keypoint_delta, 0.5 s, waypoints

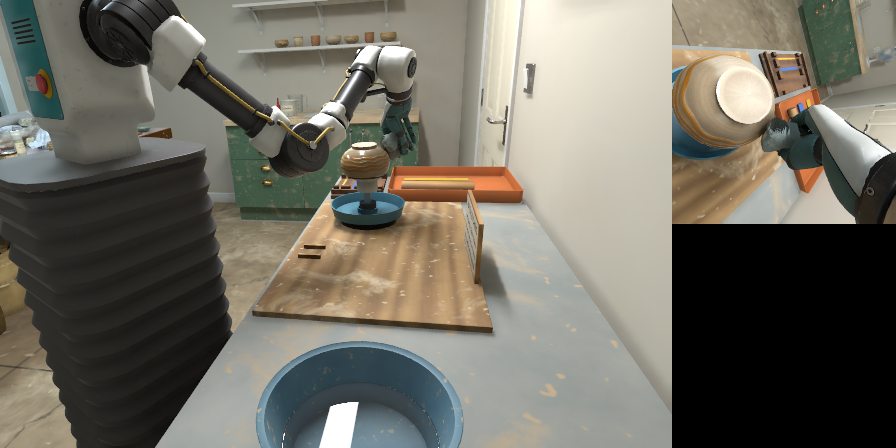R 160 224 1076, 35 93 -9, -29 20 94, 0, tips 16 46 121, 22 58 125, 4 56 125, -13 51 122, -28 54 109. Base. Camera 412, -2 36 93, 100 5 0

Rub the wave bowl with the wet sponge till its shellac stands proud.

R489497495509496499511496499t502521489i498483493m500492496 B500500500
